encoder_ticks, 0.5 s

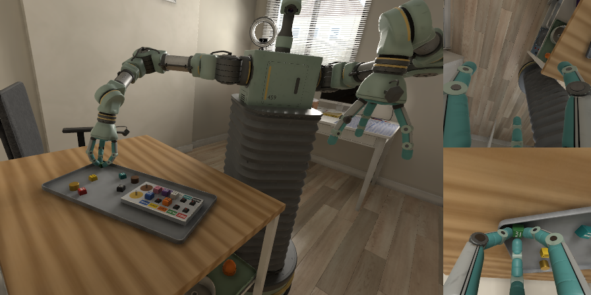R joints 86 120 -114 104 -119 60 135, 158 -678 24, 18 -16 -97, 93 33 12, 14, tips 0 -17 146, 15 10 147, -9 6 144. L joints 105 13 -90 78 -116 118 -64, 535 28 275, 0 0 -100, 0 -100 0, 142, tips 0 82 147, 71 -41 147, -71 -41 147. Torso joints 340. Base. Camera 986 -390 419, -92 17 -35, 15 98 10
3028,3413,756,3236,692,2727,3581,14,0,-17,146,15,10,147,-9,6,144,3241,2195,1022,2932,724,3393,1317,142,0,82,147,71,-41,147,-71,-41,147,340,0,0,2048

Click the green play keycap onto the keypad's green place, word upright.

2966,3347,895,3359,714,2807,3375,0,0,-12,145,11,4,144,-9,6,144,3235,2196,1021,2934,721,3388,1320,142,0,82,147,71,-41,147,-71,-41,147,344,0,0,2048
